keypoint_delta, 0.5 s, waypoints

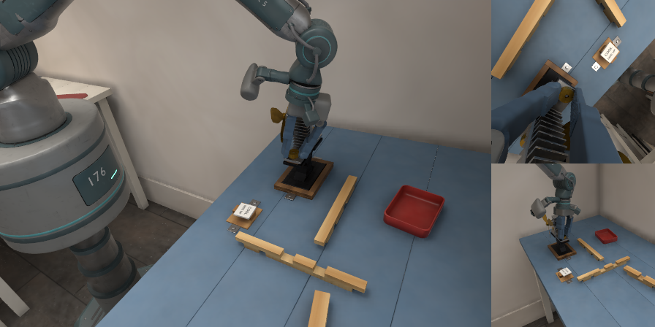R 51 420 627, -23 97 4, -96 -24 16, 22. Base. Camera 1340, -7 58 81, 99 12 0

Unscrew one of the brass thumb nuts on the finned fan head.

R498498500510502497487496500 B500500500
